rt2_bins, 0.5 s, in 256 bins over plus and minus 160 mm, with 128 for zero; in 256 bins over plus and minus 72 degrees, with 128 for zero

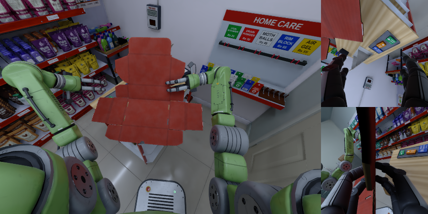R 543 6 1198, -14 96 -22, 83 0 -55, 0, tips 19 -6 145, 18 6 146, -18 6 146, -18 -6 146. L 530 421 1167, 62 -20 -76, 2 97 -24, 126, tips 18 74 147, 18 -74 147, -18 -74 147, -18 74 147. Base. Head 5 52. Camera 107 15 1578, 62 4 -78, 8 -100 1

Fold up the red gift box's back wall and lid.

0 128 127 128 128 129 128 255 128 128 128 128 128 128 128 128 128 128 128 128 128 127 128 128 128 128 0 128 128 128 128 128 128 128 128 128 128 128 128 163 50 148 128 128
